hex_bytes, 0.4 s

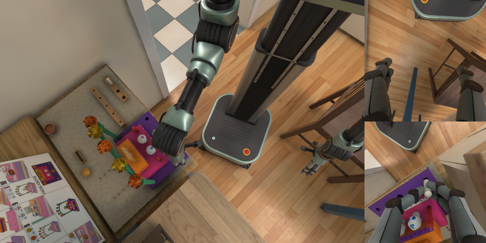R -63 702 103, 0 100 0, 20 0 -98, 3, tips 0 -9 145, 12 10 147, -12 12 146. L 541 968 112, 13 99 -2, 42 -4 91, 126, tips 0 75 145, 12 -74 147, -12 -74 147. Base. Camera 1592, -6 95 30, 100 7 0

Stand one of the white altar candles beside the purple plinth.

8037F980A800800800FF68008008008008008008008008008048027FD800800800000800800800800800800800800800800800800
